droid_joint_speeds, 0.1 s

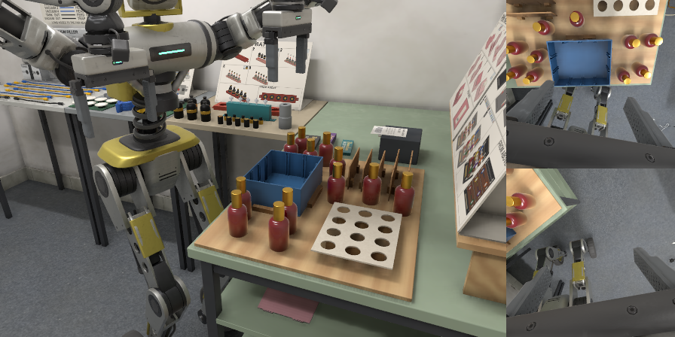R joints -15 128 32 126 -53 78 -132, 318 -249 270, 0 0 -100, 0 -100 0, 110. L joints 121 28 -95 95 -62 97 -105, 411 89 319, 0 0 -100, 13 -99 0, 94. Torso joints 392. Base. Camera 960 -537 478, -66 62 -42, 69 72 -3

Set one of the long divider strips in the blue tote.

[0.00, 0.00, 0.00, 0.00, 0.00, 0.00, 0.00, 0.00, -0.18, 0.36, -0.31, -0.09, -0.29, -0.17, 0.65, 0.25, 0.000, 0.000, 0.000, 0.00]
